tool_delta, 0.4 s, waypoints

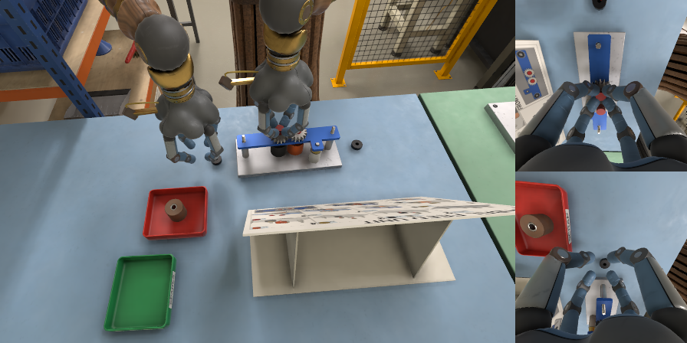R -159 551 406, 0 100 0, 60 0 80, 38, tips 0 -29 179, 29 0 179, 0 29 179, -29 0 179. L 35 515 441, 0 100 0, -78 0 63, 14, tips 0 16 178, 17 0 178, 0 -18 178, -17 0 178. Base. Camera 630, -3 85 52, 100 3 0

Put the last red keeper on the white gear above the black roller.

R500500500500500499499t500500499i500500501m500500500r500500500 L500500511500500501486t500485490i476500485m500524485r525500484 B500500500
